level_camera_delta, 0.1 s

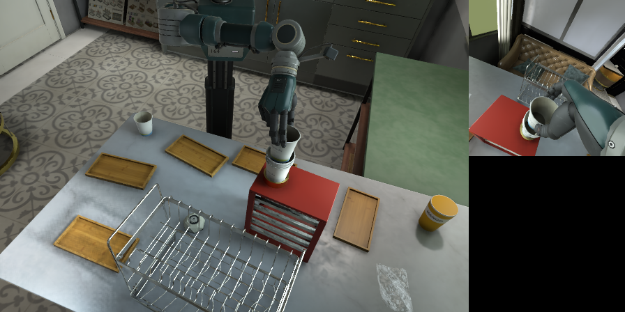R 151 527 583, 19 96 -18, -44 -8 -90, 59, tips 15 10 124, 23 86 125, 7 83 125, -10 42 58, -22 41 52. Base. Camera 947, 3 73 69, 100 -5 0

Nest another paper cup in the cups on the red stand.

R500528500500500500485t501505500i500498500m500497499r500500500l501499501
